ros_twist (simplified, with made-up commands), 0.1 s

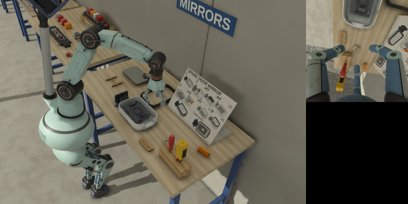R 289 -401 271, 0 0 -100, 93 -36 0, 69, tips 0 -42 147, 37 21 147, -37 21 147. Base. Camera -443 -1279 1241, 48 59 -65, 79 -61 2

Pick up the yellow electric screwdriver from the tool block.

twist: {linear: {x: 0.000, y: 0.000, z: 0.000}, angular: {x: 0.00, y: 0.00, z: 0.00}}
gripper: {position: 0.069}
thumb: {thumb_x: 0.000, thumb_y: 0.000, thumb_z: 0.000}
index: {index_x: 0.000, index_y: 0.000, index_z: 0.000}
middle: {middle_x: 0.000, middle_y: 0.000, middle_z: 0.000}
cmd_vel: {linear: {x: -0.028, y: -0.150}, angular: {z: 0.00}}
